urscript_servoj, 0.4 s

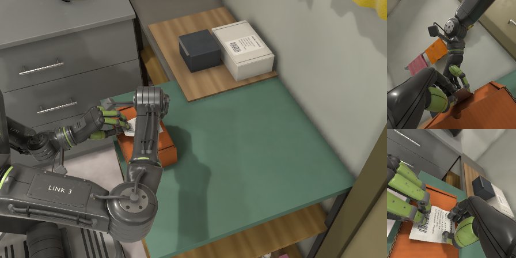R joints 74 31 -85 101 78 -52 -3, 449 7 846, -1 0 -100, 31 95 0, 30, tips 15 24 124, 21 69 126, 4 69 125, -12 70 122, -27 72 109. L joints -12 10 -56 117 -96 -56 83, 372 4 861, 88 -1 -47, -47 -4 -88, 0, tips 15 -41 123, 21 -52 125, 4 -52 124, -12 -49 121, -28 -50 109. Torso joints 370. Base. Camera 295 -752 1728, 22 60 -77, 93 -37 -1
servoj([1.2847, 0.5357, -1.4824, 1.7598, 1.3541, -0.9146, -0.0477]) # right
rq_move(177) # right
set_thumb([0.015, 0.024, 0.124]) # right
set_index([0.021, 0.069, 0.126]) # right
set_middle([0.004, 0.069, 0.125]) # right
set_ring([-0.012, 0.070, 0.122]) # right
set_little([-0.027, 0.072, 0.109]) # right
servoj([-0.2020, 0.1716, -0.9781, 2.0460, -1.6791, -0.9701, 1.4417]) # left
rq_move(255) # left
set_thumb([0.015, -0.041, 0.123]) # left
set_index([0.021, -0.052, 0.125]) # left
set_middle([0.004, -0.052, 0.124]) # left
set_ring([-0.012, -0.049, 0.121]) # left
set_little([-0.028, -0.050, 0.109]) # left
set_torso([0.370])
set_base([0.000, 0.000, 0.0000])

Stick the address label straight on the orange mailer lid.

servoj([1.2696, 0.5369, -1.4894, 1.7548, 1.3442, -0.9030, -0.0548]) # right
rq_move(176) # right
set_thumb([0.015, 0.025, 0.124]) # right
set_index([0.021, 0.070, 0.126]) # right
servoj([-0.2025, 0.1716, -0.9776, 2.0478, -1.6775, -0.9699, 1.4401]) # left
set_thumb([0.015, -0.050, 0.120]) # left
set_index([0.021, -0.046, 0.123]) # left
set_middle([0.004, -0.048, 0.121]) # left
set_ring([-0.012, -0.048, 0.121]) # left
